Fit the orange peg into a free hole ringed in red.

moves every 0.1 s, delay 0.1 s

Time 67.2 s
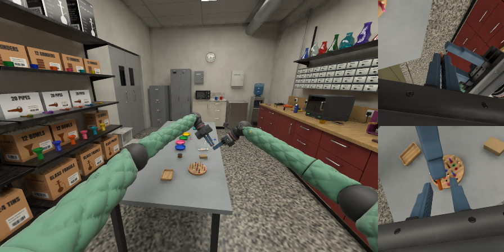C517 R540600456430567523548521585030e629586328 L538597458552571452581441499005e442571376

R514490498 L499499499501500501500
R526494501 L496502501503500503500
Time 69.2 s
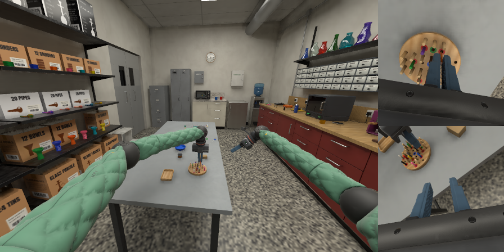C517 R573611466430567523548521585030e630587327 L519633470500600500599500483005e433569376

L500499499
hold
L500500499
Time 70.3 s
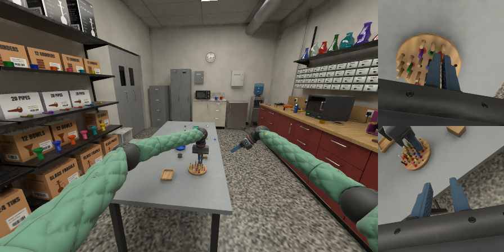C517 R573611466430567523548521585030e629587327 L520636470500600500599500483005e434571376

hold
hold
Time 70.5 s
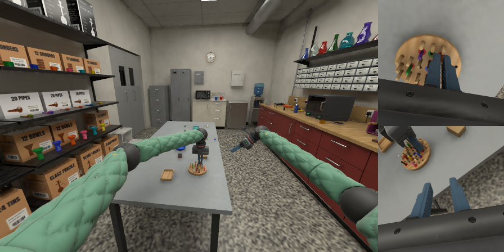C517 R572611466430567523548521585030e629587327 L520637470500600500599500483005e434571376

hold
hold
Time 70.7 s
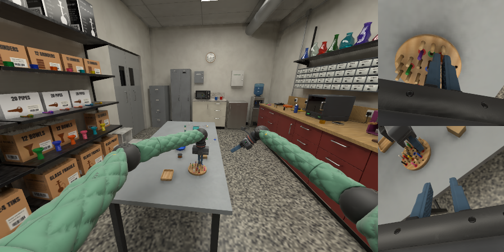C517 R572611466430567523548521585030e629587328 L520637470500600500599500483005e434571376

hold
hold
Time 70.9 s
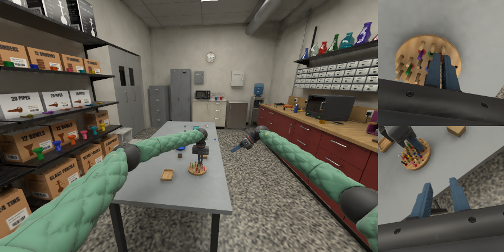C517 R573611466430567523548521585030e629587328 L520637470500600500599500483005e434571376

hold
hold
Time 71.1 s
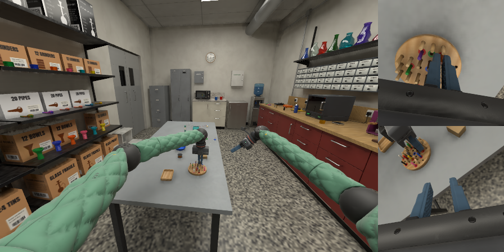C517 R573611466430567523548521585030e629587328 L520637470500600500599500483005e434571376

L499499498500500500516
hold
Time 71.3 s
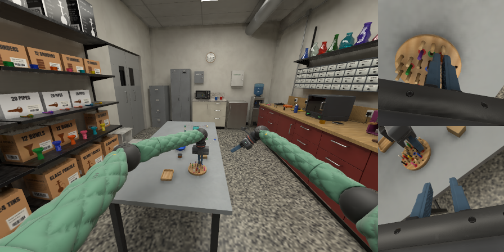C517 R573611466430567523548521585030e629587328 L520637470500600500599500483005e434571376

hold
L500498499
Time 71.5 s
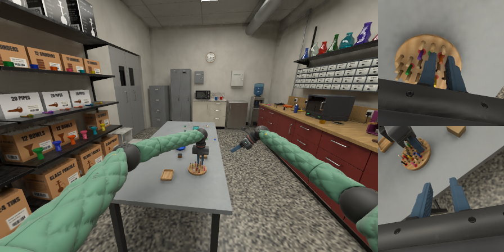C517 R572611466430567523548521585030e629587328 L520638470500600500599500483021e433572376

L500496499
L500491499
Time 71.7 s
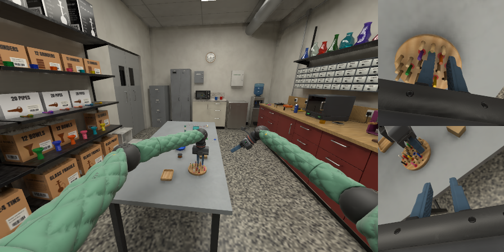C517 R572611466430567523548521585030e629587327 L520638470500600500599500483021e434572376

L499485499e516497501
L499477499e515491501
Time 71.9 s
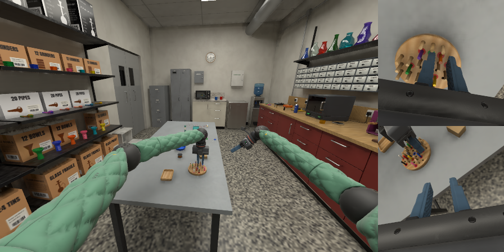C517 R572611466430567523548521585030e629587327 L520637470500600500599500483021e434571376

L499469499501500500520
L500461498
